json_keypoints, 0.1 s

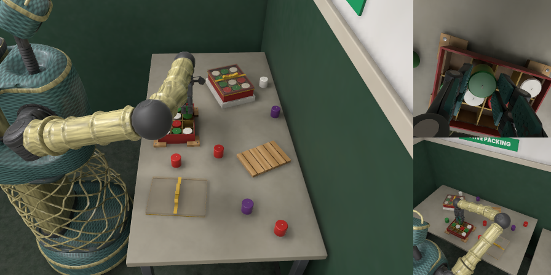R 598 130 103, 1 -1 -100, 6 -100 1, 41. Base. Camera 698 -1057 1098, -1 71 -71, 100 2 1
{"arm": {"points": [597.2, 130.8, 223.2, 596.5, 160.3, 102.9, 600.3, 99.7, 103.4]}, "base": [0.0, 0.0, 0.000]}

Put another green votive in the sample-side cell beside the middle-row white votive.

{"arm": {"points": [598.4, 131.4, 201.0, 598.0, 155.8, 80.9, 601.1, 105.8, 81.1]}, "base": [0.2, 0.0, 0.000]}
